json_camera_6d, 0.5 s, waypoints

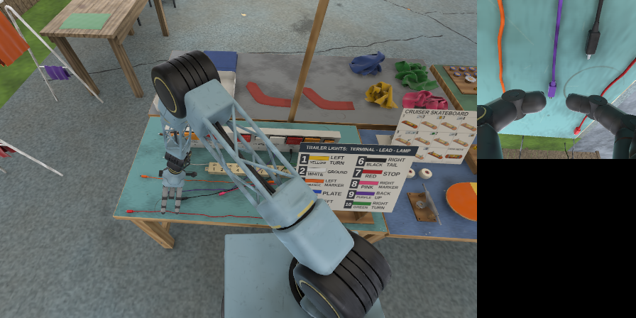R -335 149 1114, -34 59 73, 15 80 -58, 23, tips 0 -25 158, 30 122 159, 0 22 160, -30 122 160. Base. Head -2 57. Camera 1909, 0 -55 -84
{"arm": {"position": [-0.335, 0.149, 1.114], "rotation": [0.930, 0.085, 0.358, 0.151, 0.800, -0.581], "gripper": 0.023, "thumb": [0.000, -0.025, 0.158], "index": [0.030, 0.122, 0.159], "middle": [0.000, 0.022, 0.160], "ring": [-0.030, 0.122, 0.160]}, "base": [0.000, 0.000, 0.000], "head": [-0.027, 0.988]}

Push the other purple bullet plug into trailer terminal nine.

{"arm": {"position": [-0.343, 0.171, 1.148], "rotation": [0.929, 0.078, 0.362, 0.159, 0.799, -0.580], "gripper": 0.024, "thumb": [0.000, -0.025, 0.158], "index": [0.030, 0.126, 0.156], "middle": [0.000, 0.022, 0.160], "ring": [-0.030, 0.126, 0.156]}, "base": [0.000, 0.000, 0.000], "head": [-0.029, 0.987]}
